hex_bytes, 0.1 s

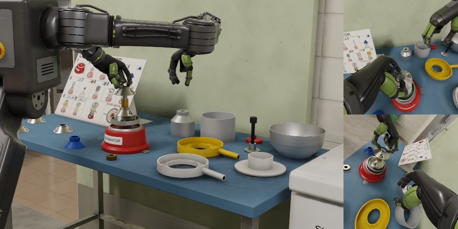R 35 286 1773, 0 100 -1, -69 0 72, 38, tips 15 20 124, 24 74 125, 6 73 125, -10 40 66, -21 39 59. L -153 315 1780, 43 88 -19, -41 0 -91, 18, tips 17 -23 107, 18 -68 108, 7 -45 62, -10 -42 56, -22 -42 51. Base. Camera 524, 0 22 98, 100 -1 0

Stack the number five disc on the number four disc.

80080080080080080099B8008008008008008008008008008008008008008008007E380482D7FA7F27FDF7C800800800800800800800800800800800800800800800800800800
